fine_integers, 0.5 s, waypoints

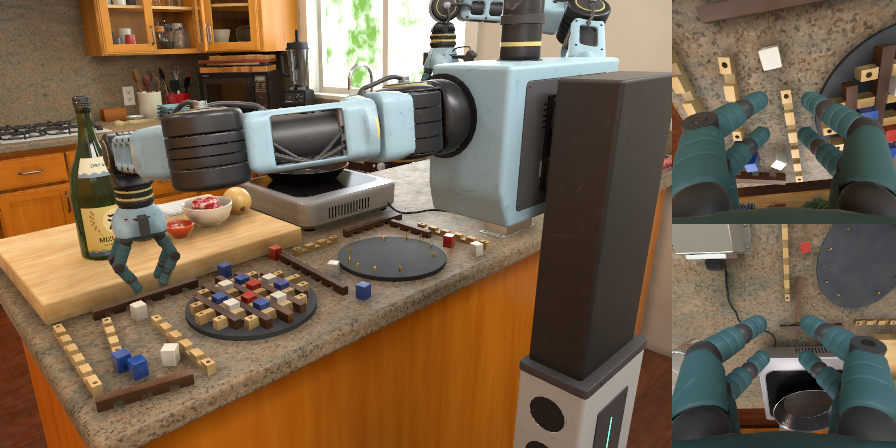R 405 -247 323, 0 0 -100, 0 100 0, 28, tips 19 -22 132, 19 22 131, -19 22 131, -19 -22 131. L 435 492 92, 0 0 -100, -15 -99 1, 27, tips 19 22 131, 19 -21 131, -19 -21 131, -19 21 131. Base. Camera -426 784 469, 73 -61 -32, -65 -76 -2
40500,-24685,32291,-48,-31410,-35,2783,1858,-2223,13160,1857,2180,13120,-1857,2180,13120,-1857,-2180,13120,43536,49247,9237,31279,-2336,-70,2707,1857,2197,13118,1857,-2131,13097,-1857,-2131,13097,-1857,2140,13093,0,0,0

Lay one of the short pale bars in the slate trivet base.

40484,-24647,32303,-48,-31411,-41,2764,1858,-2214,13164,1857,2255,13049,-1857,2256,13049,-1857,-2256,13049,42428,57082,4903,31315,-2801,-38,2761,1857,2132,13133,1857,-2177,13108,-1857,-2177,13108,-1857,2186,13104,15,16,4
